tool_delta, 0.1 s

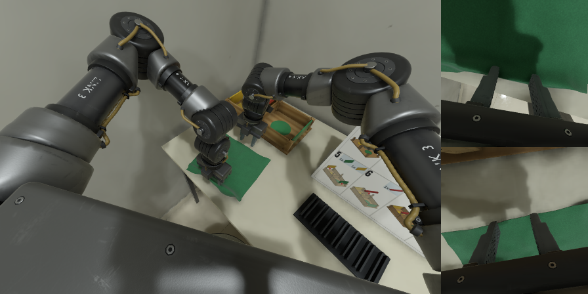R 117 555 426, -1 100 -1, 77 0 -64, 44. L -22 556 253, 0 100 0, 78 1 -63, 44. Head 15 55. Camera 594, 0 82 58, 100 0 0

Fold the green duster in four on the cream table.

R502521500500500514500 L507492500500499513500
